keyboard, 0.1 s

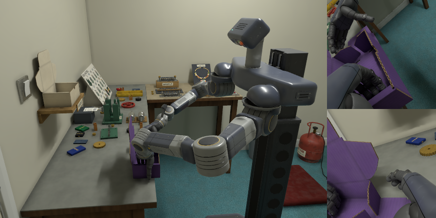R -79 617 1125, 5 48 -88, -100 -2 -6, 96, tips 14 -27 114, 21 121 115, 4 121 116, -13 122 112, -29 118 91. L -64 646 922, 0 100 -5, 3 -5 -100, 49, tips 15 -15 124, 21 -79 125, 4 -79 125, -12 -79 121, -28 -81 109. Base. Camera 1466, 0 36 93, 100 0 0

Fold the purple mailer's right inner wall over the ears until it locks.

R> d7 f1 w9 i2 q2 j2 L> f4
